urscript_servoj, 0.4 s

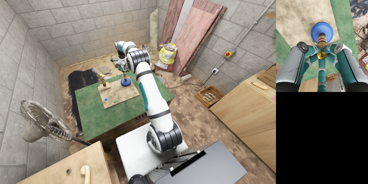R joints 4 57 56 0 67 71, 765 -46 206, 0 0 -100, 26 -96 0, 21, tips 0 -18 145, 17 -5 146, 11 15 145, -11 15 146, -17 -5 145. Torso joints 778. Base. Camera 11 156 895, 53 -25 -81, -42 -91 0
servoj([0.0653, 0.9980, 0.9793, -0.0024, 1.1646, 1.2405])
rq_move(222)
set_thumb([0.000, -0.018, 0.145])
set_index([0.017, -0.005, 0.146])
set_middle([0.011, 0.015, 0.145])
set_ring([-0.011, 0.015, 0.146])
set_little([-0.017, -0.005, 0.145])
set_torso([0.778])
set_base([0.000, 0.000, 0.0000])

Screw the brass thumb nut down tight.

servoj([0.0656, 0.9972, 0.9757, -0.0004, 1.1718, 2.0974])
rq_move(246)
set_thumb([0.000, -0.013, 0.142])
set_index([0.007, -0.001, 0.140])
set_middle([0.005, 0.008, 0.140])
set_ring([-0.005, 0.006, 0.140])
set_little([-0.007, -0.004, 0.140])
set_base([0.000, 0.000, 0.0001])
